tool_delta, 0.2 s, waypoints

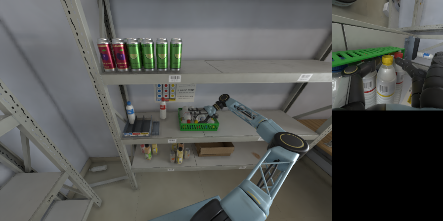R 268 623 762, -76 63 -16, -64 -77 -1, 39, tips 0 -32 176, 30 122 159, 0 30 178, -30 121 160. Base. Head -15 34. Camera 1650, 0 56 83, 100 0 0

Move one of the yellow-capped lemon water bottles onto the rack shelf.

R499499501500500500501t500500500i500503498m500499500r500504496 B500500500
